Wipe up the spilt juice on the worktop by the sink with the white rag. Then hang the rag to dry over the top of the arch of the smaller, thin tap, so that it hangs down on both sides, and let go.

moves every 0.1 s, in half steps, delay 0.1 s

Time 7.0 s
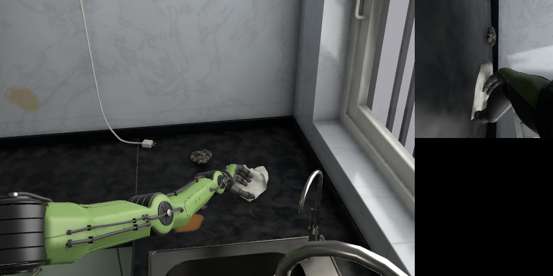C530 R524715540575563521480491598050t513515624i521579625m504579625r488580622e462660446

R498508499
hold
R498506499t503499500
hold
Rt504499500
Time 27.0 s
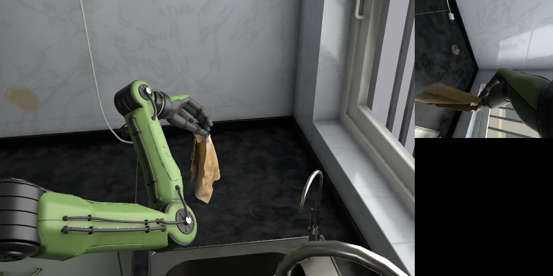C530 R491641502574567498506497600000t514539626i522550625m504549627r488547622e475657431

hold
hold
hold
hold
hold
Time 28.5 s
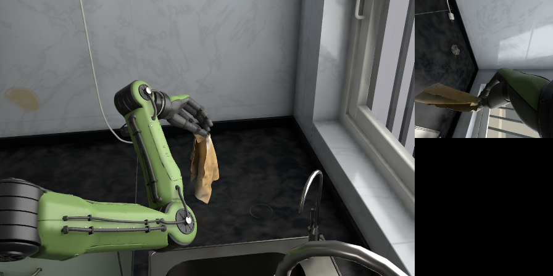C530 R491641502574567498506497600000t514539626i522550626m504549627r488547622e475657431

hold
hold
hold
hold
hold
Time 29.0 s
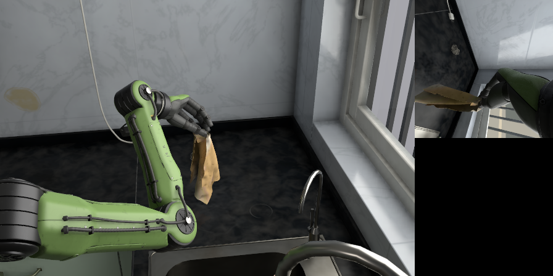C530 R491641502574567498506497600000t514539626i522550626m504549627r488547622e475657431

hold
hold
R475506490501494498500
R449516481501488498500
R432528473500482500500
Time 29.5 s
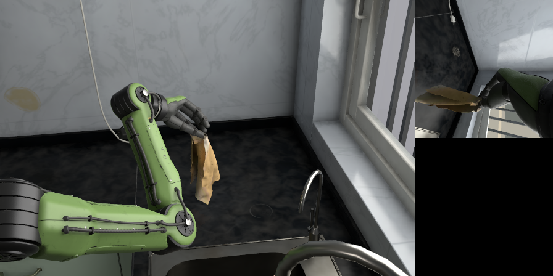C530 R486642500575567502501496600000t514539626i522550626m504549627r488547622e474660429

R423540468500480500500
R426554468502480504500t502516495
R434566471502482507500t502518494i498489496m500494497
R445576480504484508500t502520493i498488495
R459584488504484511500t502518494i498489496
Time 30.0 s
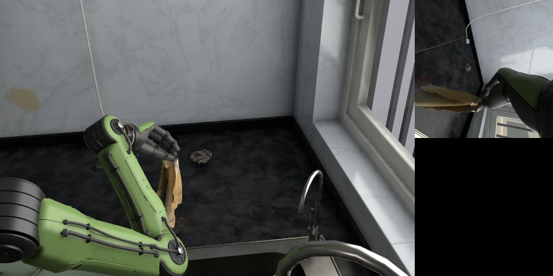C530 R466661493570569518482493598000t514540626i522551626m503549626r488547622e470672417

R479588504505486509500t502516495i498490496m501495497
R498588519506486505500t502514495i498491496
R514584528505488504500t502516495i499489496
R520576533504490501500t503518494i499488495m501494497
R520568533504490501500t503520493i499486495m501493497
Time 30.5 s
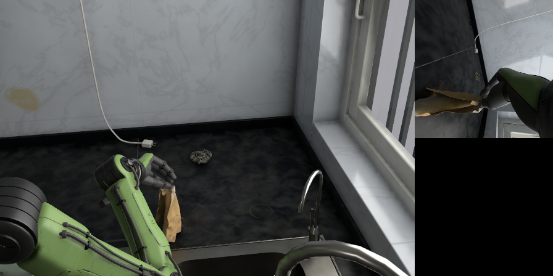C530 R468681499565571528472488595000t514540626i522551626m503549626r488547622e473676402

R518564532504490501500t503523491i498486494m501492496
R517558533503492502500t503525491i497485494
R516550535503494502500t503525490i496485494
R516540538504496501500
R518532539504498501500
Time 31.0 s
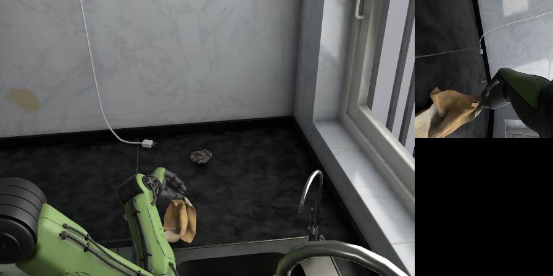C530 R473696509562571534466485593000t513540626i523549625m502548626r488547622e470679401

R518524542t503519493i497490496m502494497
R518516545503500500500t503514496i496494498m502495498
R519504548501502498500
R518496545500502497500
R518486545500502497500m501495497
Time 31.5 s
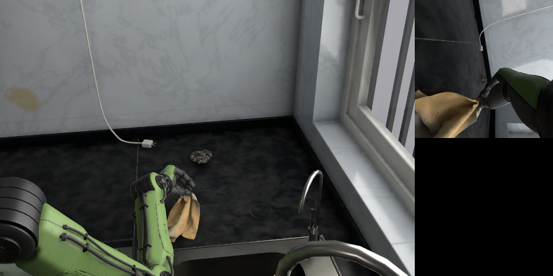C530 R479699522563570534467484593000t513541626i522550626m503549627r488547622e465679410

R520478543500504497500
R518466539500506497500
R518454532498508499500
R518442519497510498500
R519434508495510496500
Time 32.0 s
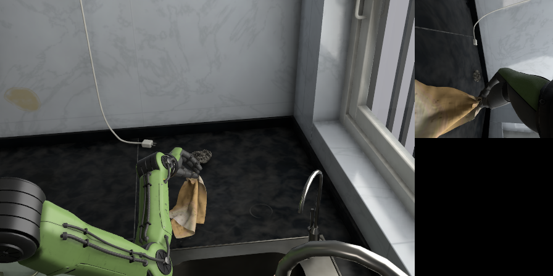C530 R483689530566569529473486595000t513541626i522550626m503549627r488547622e462675422

R521428496495512496500
R523424487496514499500
R523418477496516499500
R525416468494516498500
R528416461495518496500
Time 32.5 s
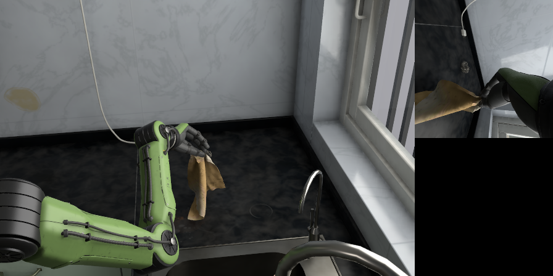C530 R490668525571569516486491599000t513541626i522550626m503550627r488547622e467667429

R529416456495518496500
R530418452494520498500t503514495i498490496
R529424449494520498500t503516495i498489496m501493497
R525434451497518498500t503518493i498488495
R520446458497514498500t503520493i498487495m502492496
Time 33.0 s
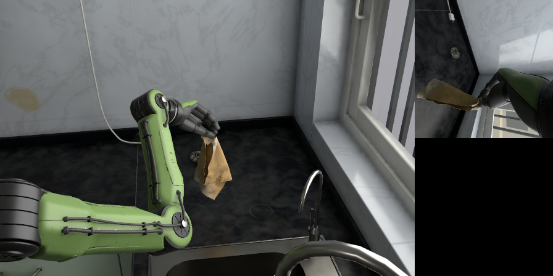C530 R497647512574567501503495600000t513541626i522550626m503549627r488547622e474658431

R512470474498508499500t503518493i498489495m502493496
R506490492t503513496i498492497m501495497
hold
hold
hold
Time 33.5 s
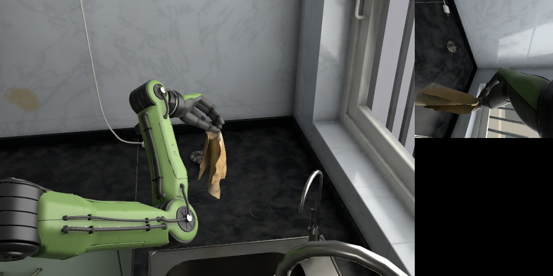C530 R499643509574567498507496600000t513541625i522550626m503549626r488547622e476656431

hold
hold
hold
hold
hold
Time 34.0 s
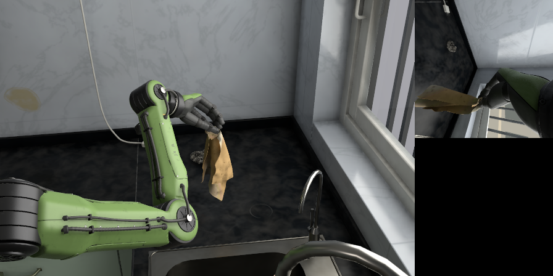C530 R499643509574567498507496600000t513541625i522550626m503549626r488547622e476656431

hold
hold
hold
hold
R512476491498504499500
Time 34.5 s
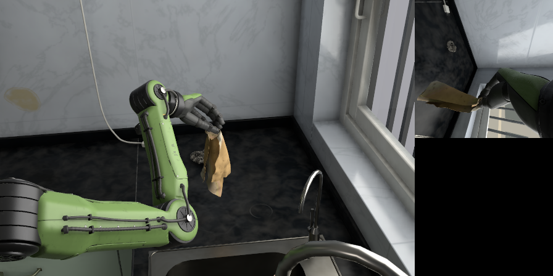C530 R499643509574567498507496600000t513541625i522550626m503549626r488547622e476656431

R526452482500508497500
R536434473500512497500
R544422466498514496500
R549418460498516496500
R551420454498516496500
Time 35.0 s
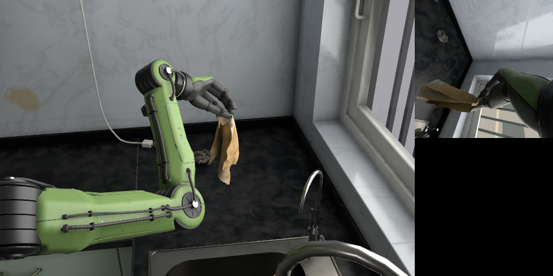C530 R509625501576564488518497598000t513541625i522551626m503549627r488547622e481645434

R552422449500516497500t503515495i499490496m502494497
R555424446500518497500t503514495
R555428442500518500500
R557434440500518500500t502516495i497489496m501493497
R562438439500516500500t502518493i497488495m500492496
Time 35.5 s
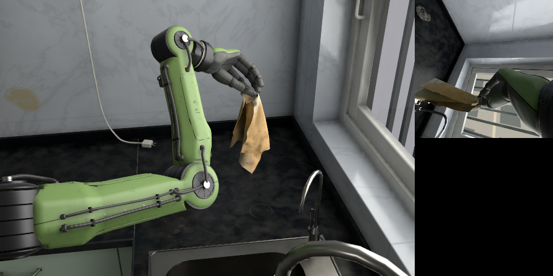C530 R524605485573564476534497594000t514541625i523551626m504550627r488547622e488631432

R565444439500516500500t503520493i497487495
R572450440500516500500t503522492i497485494m501491496
R577458440500516500500t503524490i497484493m502491495
R581466444500514500500
R586474448498514499500
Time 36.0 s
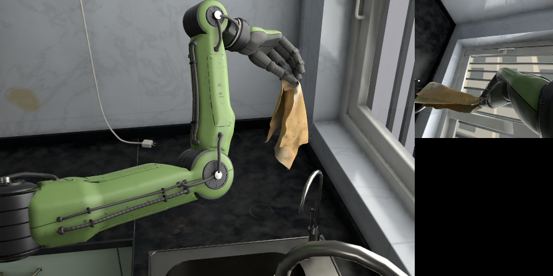C530 R544592469568565465548497588000t514541626i520551626m504549627r488547622e495619425

R589482447500514497500
R589492447501514498500
R588510449500518500500
R578530454500522500500
R551556474498528499500
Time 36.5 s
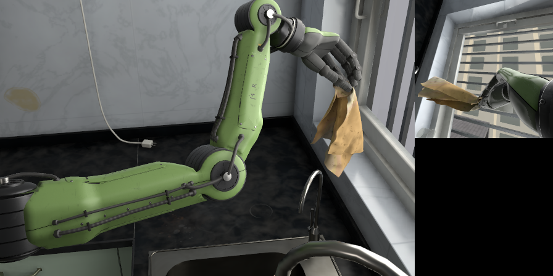C530 R568593454561565454562498578000t514541625i521551626m504549627r488547622e500614416

R521578493500534497500
R497588510501532498500t503522492i499486495m501492496
R482588517500528500500t503523491i499485494
R478576516500520500500t503524490i499484493m501491495
R481554511500512500500i498484493
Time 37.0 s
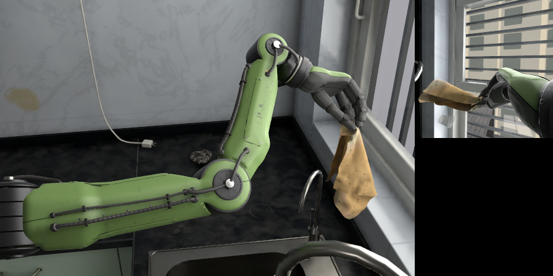C530 R568615455547564439581497559000t514541625i521551626m505550627r488547622e501621412

R488528506502506501500
Rt503521492i500485494m500492496
Rt501515495i499489496m499493497
R498500499500500500500t501513496i499490496m499494497
hold
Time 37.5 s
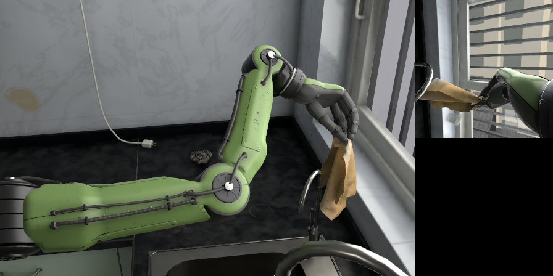C530 R566619455545564438582497557000t515540626i522551626m504549627r488547622e501622412

hold
hold
hold
R498498499
hold
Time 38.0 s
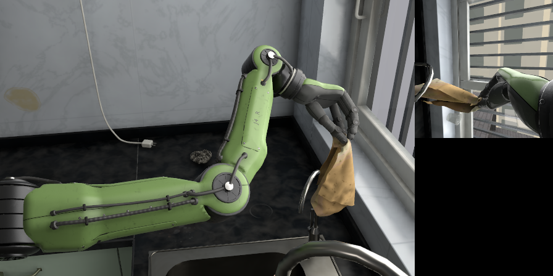C530 R566619455545564438582497557000t515540626i522550625m504548627r488547622e501622412

hold
R500498500
hold
hold
hold
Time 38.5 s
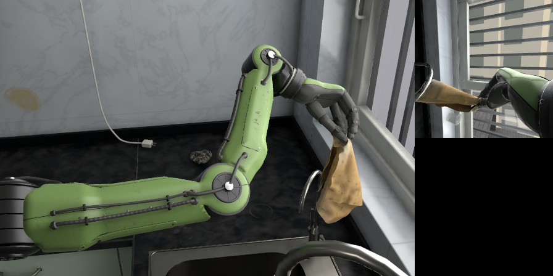C530 R566619455545564438582497557000t515540626i522550625m504548627r488547622e501622412

hold
hold
hold
hold
hold
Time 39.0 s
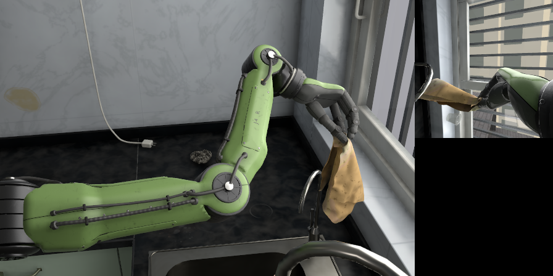C530 R566619455545564438582497557000t515540626i522550625m504548627r488547622e501622412

hold
hold
hold
hold
hold
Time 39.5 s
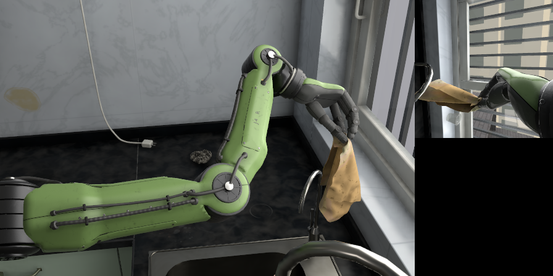C530 R566619455545564438582497557000t515540626i522550625m504548627r488547622e501622412

hold
hold
hold
hold
hold
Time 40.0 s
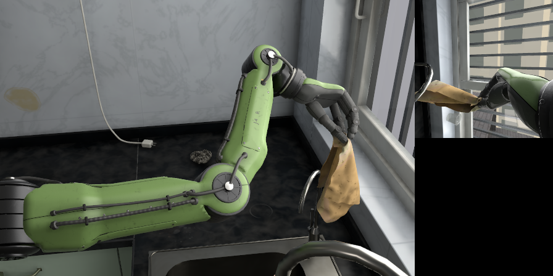C530 R566619455545564438582497557000t515540626i522550625m504548627r488547622e501622412

hold
hold
hold
hold
hold
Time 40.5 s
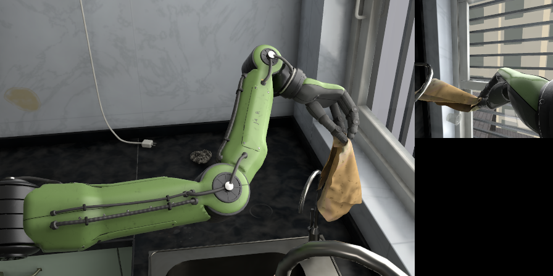C530 R566619455545564438582497557000t515540626i522550625m504548627r488547622e501622412

hold
hold
hold
hold
hold
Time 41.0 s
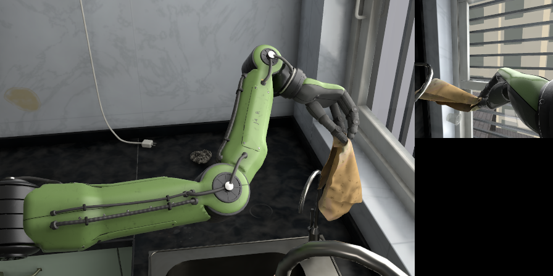C530 R566619455545564438582497557000t515540626i522550625m504548627r488547622e501622412

hold
hold
hold
hold
hold
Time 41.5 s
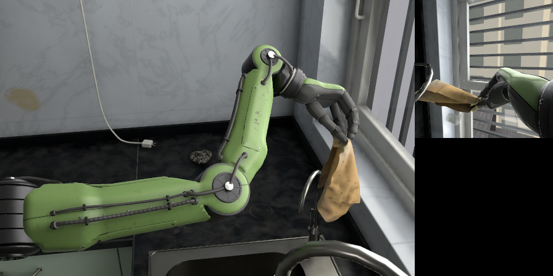C530 R566619455545564438582497557000t515540626i522550625m504548627r488547622e501622412

hold
hold
hold
hold
hold
